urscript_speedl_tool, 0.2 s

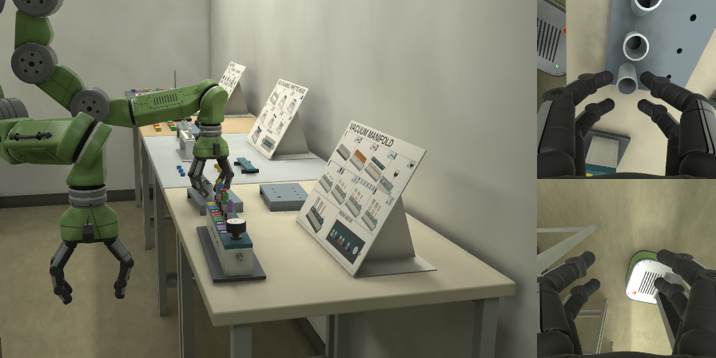R -293 450 1075, 0 100 0, -97 0 -25, 68, tips 18 -42 146, 18 42 146, -18 42 146, -18 -42 147. L -154 465 1805, -1 100 0, 89 1 45, 29, tips 19 22 147, 18 -23 146, -18 -22 146, -18 22 146. Base. Camera 1384, 0 23 97, 100 0 0

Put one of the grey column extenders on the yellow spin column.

speedl(in_tool([0.000, 0.000, 0.000, 0.00, 0.00, 0.00]), a=5) # right
rq_move(117) # right
set_thumb([0.000, 0.000, 0.000]) # right
set_index([0.000, 0.000, 0.000]) # right
set_middle([0.000, 0.000, 0.000]) # right
set_ring([0.000, 0.000, 0.000]) # right
speedl(in_tool([0.000, 0.000, -0.002, 0.00, 0.00, 0.00]), a=5) # left
rq_move(202) # left
set_thumb([0.000, -0.016, 0.002]) # left
set_index([0.000, 0.011, 0.000]) # left
set_middle([0.000, 0.008, -0.001]) # left
set_ring([0.000, -0.008, -0.001]) # left
set_base([0.000, 0.000, 0.00])
